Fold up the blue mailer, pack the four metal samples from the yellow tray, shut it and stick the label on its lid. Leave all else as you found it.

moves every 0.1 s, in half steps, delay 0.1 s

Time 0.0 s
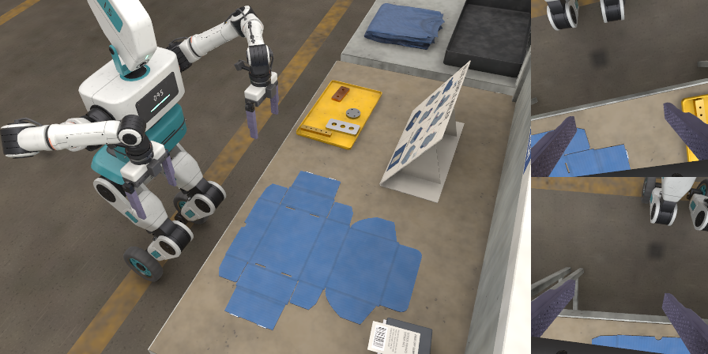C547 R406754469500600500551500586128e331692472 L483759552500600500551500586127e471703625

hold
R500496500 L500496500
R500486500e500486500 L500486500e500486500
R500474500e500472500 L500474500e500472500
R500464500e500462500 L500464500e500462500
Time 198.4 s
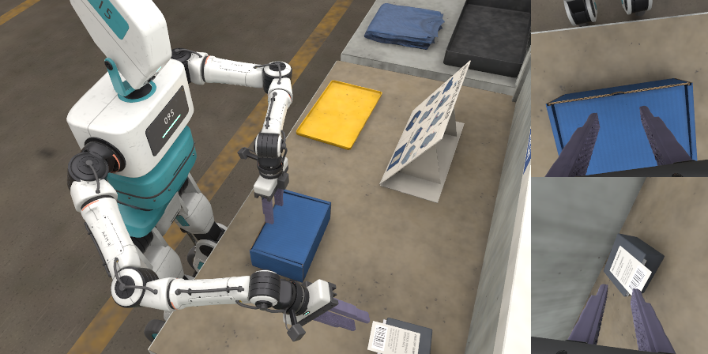C547 R538755372577564501436577498035e414729385 L489768464500600500541500591059e497704539

Re517536527
Re518536531
Re520532532
Re522528534
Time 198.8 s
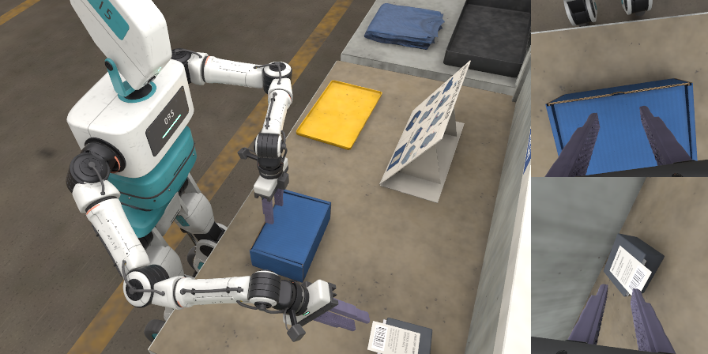C547 R538755372577564502436577498035e418737391 L489768464500600500541500591059e497704539

Re523526538
Re526524539
R496516499500498492500e502540533
R489542497501496477500e462564523
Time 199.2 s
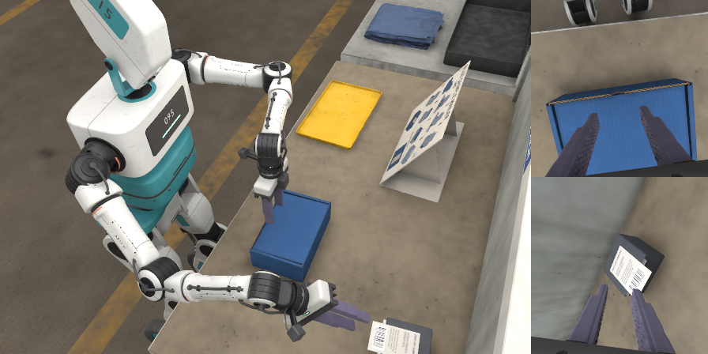C547 R538755372577563502437578498035e421744399 L489768464500600500541500591059e497704539

R489560497503496460500
R491570498504496448500
R506568499503498446500
R526560498503500454500
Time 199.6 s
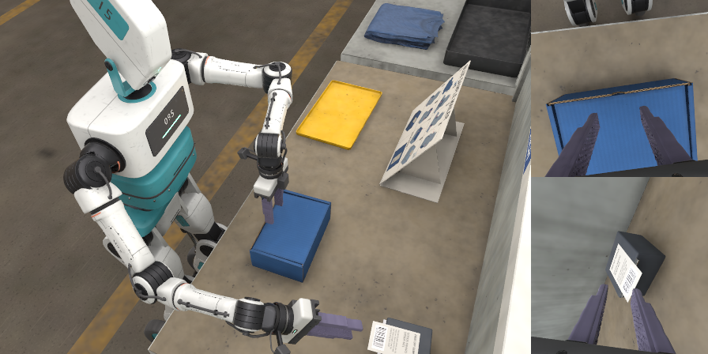C547 R536770371593537506463593498035e409760407 L489768464500600500541501591059e497704539

R539544499501502469500
R546526501499502486500
R543510506e538472495
R534504504e521472483
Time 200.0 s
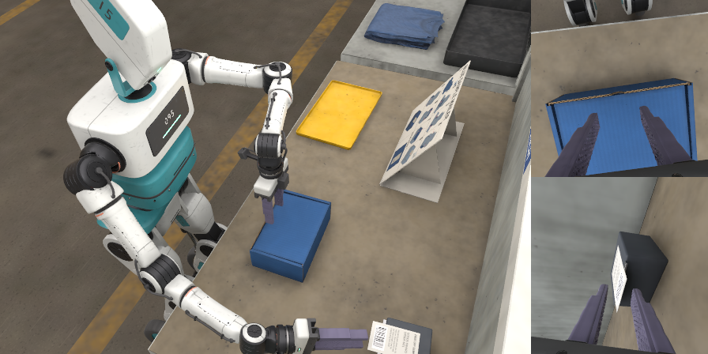C547 R544777371598517506483598500035e418757411 L489768464500600500541500591059e497704539

R518504500e509482487
Re501494496
R500498500500502500500
hold
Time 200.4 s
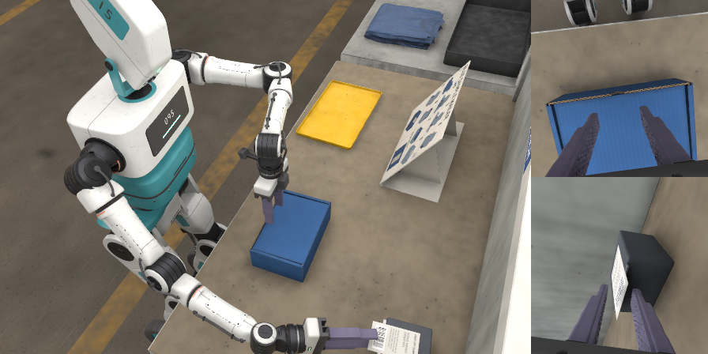C547 R548778372598518505482598499035e419755409 L489768464500600500541500591059e497704539

R500500502
hold
hold
R500500500500500500466
hold
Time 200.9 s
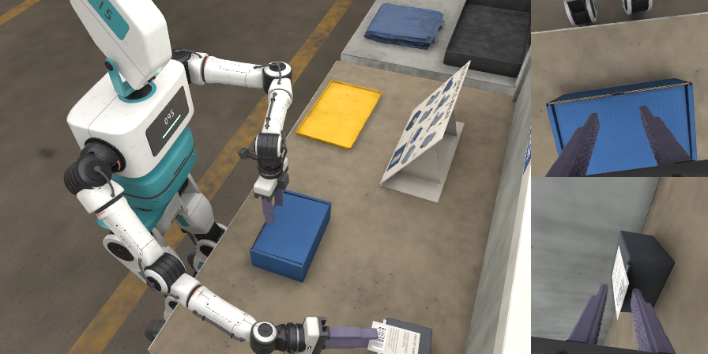C547 R548778372598518505482598499035e419755409 L489768464500600500541500591059e497704539

hold
hold
hold
hold
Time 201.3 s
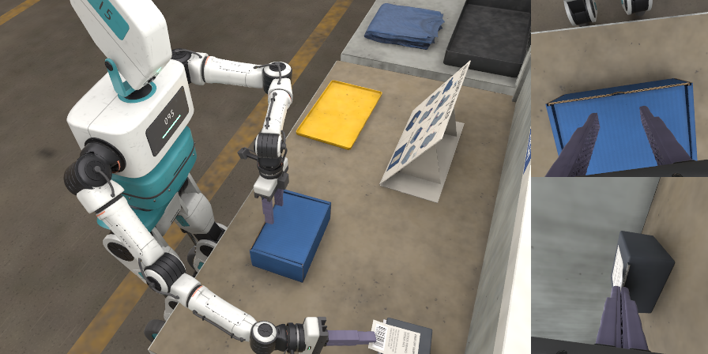C547 R548778372598518505482598500000e419756409 L489768464500600500541500591059e497704539

hold
hold
hold
L500500500500500500470
R498496500496498501500
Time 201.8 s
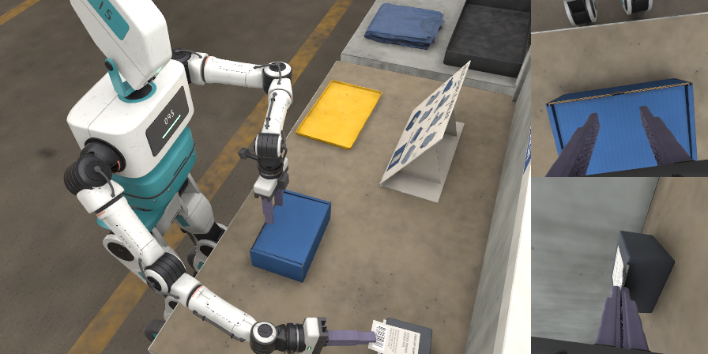C547 R548778372598517505483598501000e419756409 L489768464500600500541500591059e497704539

R494490501
R484482504
R475470506
R473460508
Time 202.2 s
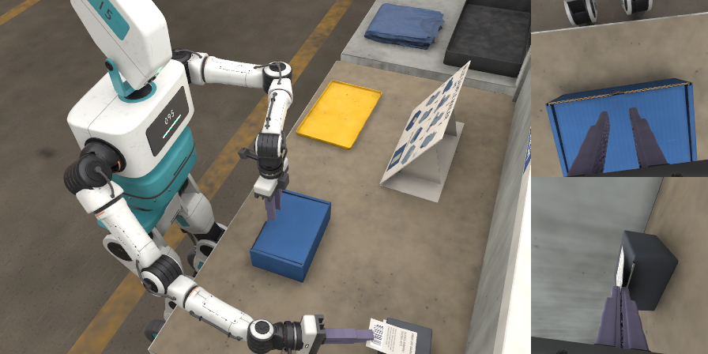C547 R544773373598518505482598499000e414758408 L489768464500600500541500591029e497704539

R474452510 L502500500
R477444508 L515498501498500500500
R485436506 L527496502494500501500
R500430500 L538494503493500504500
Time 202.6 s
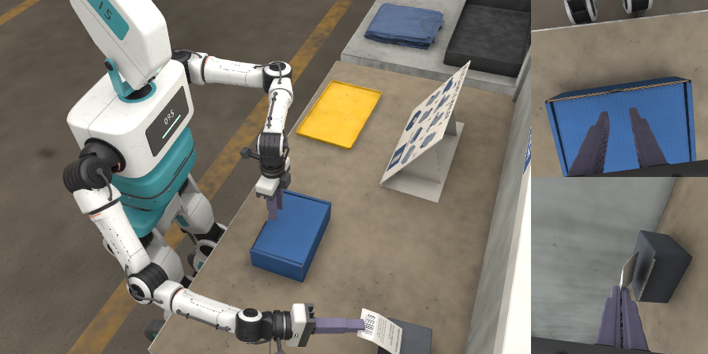C547 R540762374598518505482598499000e407759404 L492768464499600498541502591029e497704541

R507432504 L542494504493500504500
R485458541 L544494504493500504500e505494519
R456486581500502498500 L544494504492500502500
R440498603500504498500 L546492503492500502500
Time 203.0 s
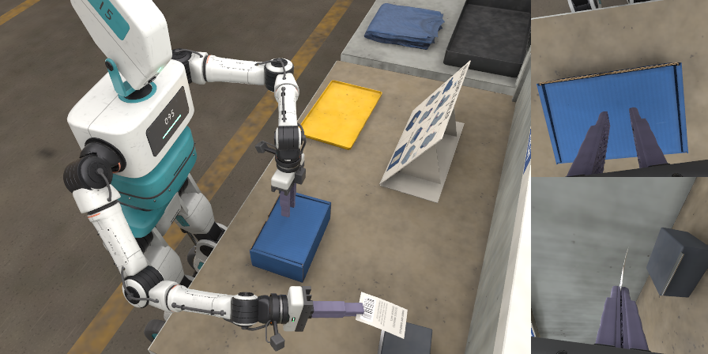C547 R535752386598518504482598499000e402762404 L503766465496600491541510591029e498704545

R440496609500504498500e444558567 L546492503493500504500
R440498609502504500500e454556583 L544494504493500504500
R439500607502504500500e456550589 L544494504492498502500
R437500606500504500500e455542593 L540494503492498502500
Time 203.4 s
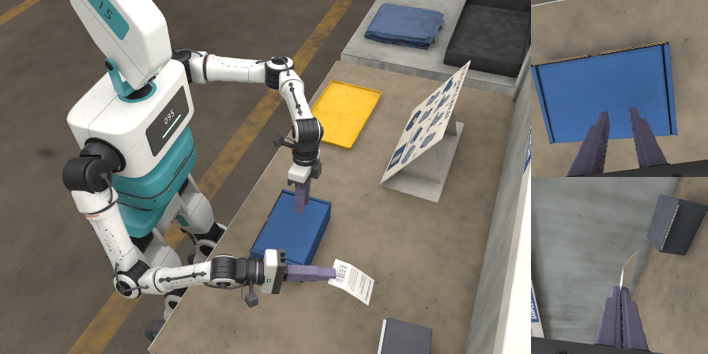C547 R523752407598518501482598500000e391774421 L512765466493599487540515591029e498705548

R439498605500504500500 L531494501494500501500
R446498593500504500500 L516496500
R456500574
R475500543500502500500 L500500500
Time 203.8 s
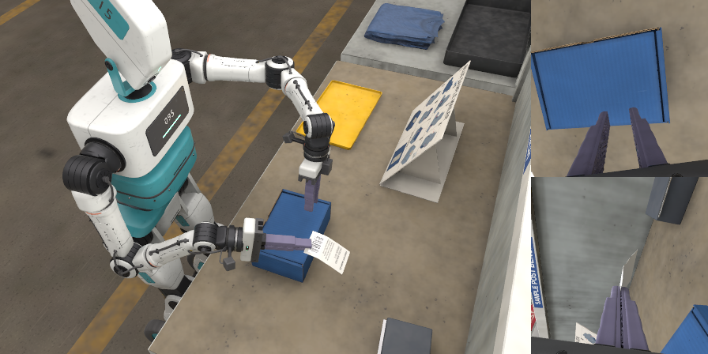C547 R510751428598518497482598500000e382779439 L516764466492598484540518590029e498705548

hold
hold
R500502500
R500500502500498500500
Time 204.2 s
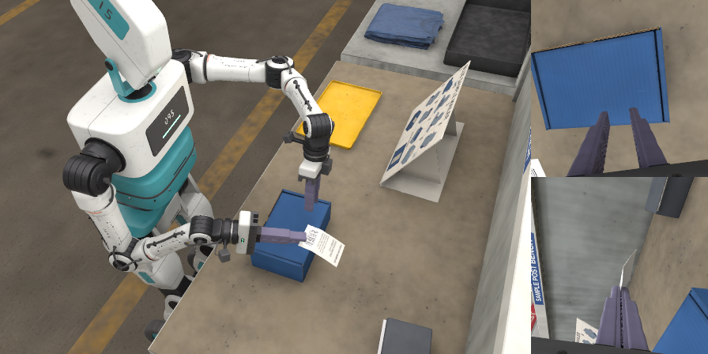C547 R510751428598518497482598500000e381779441 L516764466493598484540518590029e498705548

R503500503 L502500501 B500500499
R507502502 L507500502 B499500497
R509502502 L509500502500498500500 B497500495
R511500503500498500500 L509500502 B495500493
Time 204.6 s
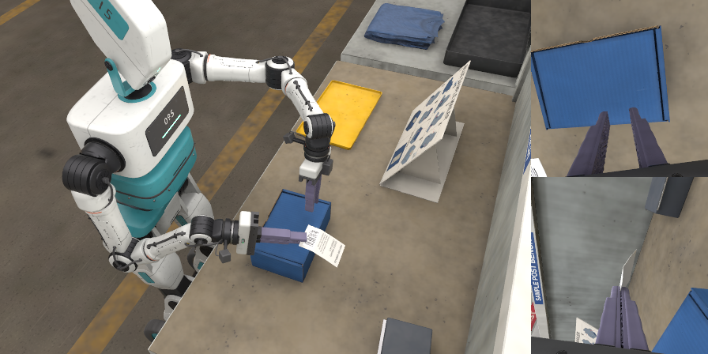C547 R510751428598518497482598500000e381779441 L516764465493598484540518590029e498705547

R514498505e515498501 L509500504500498500500 B495500491
R518500506500498500500e517498502 L514500507500498500500 B494500489
R523500509500496500500e520498499 L519500510500496500500 B493500487
R526500512500496500500 L522500513500496500500 B492500486
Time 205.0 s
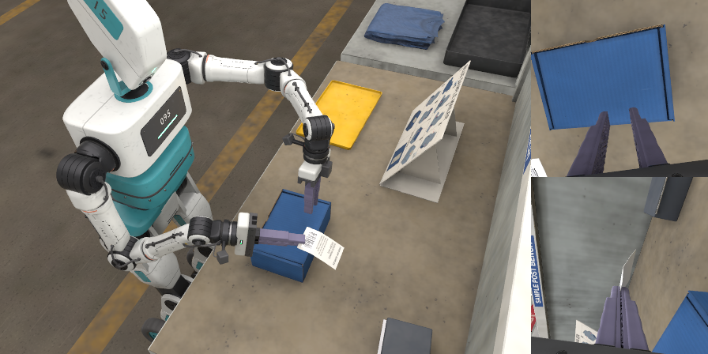C547 R509751426598518495482598500000e380779442 L515764463492598484541518589029e497705545

R530500513502494500500 L524498515500496500500 B491500484
R534500514500494500500 L527500518500494500500 B490500483
R535500518500494500500 L529500520500492500500 B489500481
R538498522500494500500 L530500522500494498500 B489500480
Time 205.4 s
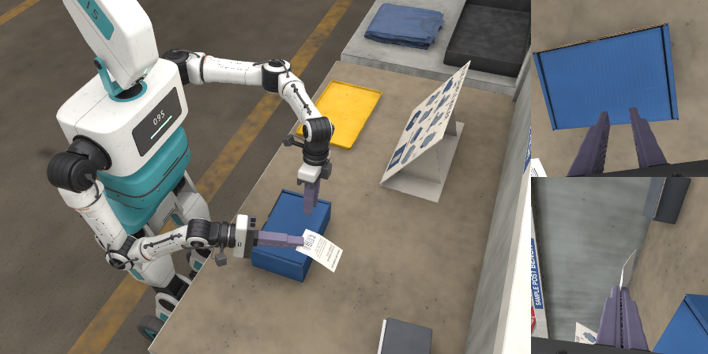C547 R508751425598518495482598501000e379778443 L515764462492598484542518589029e495705543

R542500521500492500500 L532500523500494498500 B488501479
R545500524500492500500 L535500525500492500500 B488501479
R545500526500492500500e537490499 L537500526500490500500 B487500478
R545500526500492500500e537490499 L537500526500492500500 B487500477
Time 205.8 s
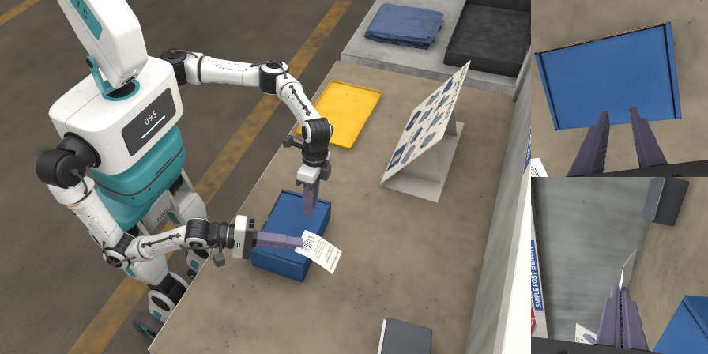C547 R507751424598518494482598501000e377776444 L515764461492598484543518589029e493705542

R547500524500492500500e537488493 L538500528500492500500 B487500476
R549498525500490500500e537486491 L538500530500492500500 B487500476
R550500529500490500500 L539500532500490500500 B486500476
R549500531500490500500 L539500532500490500500 B486501477
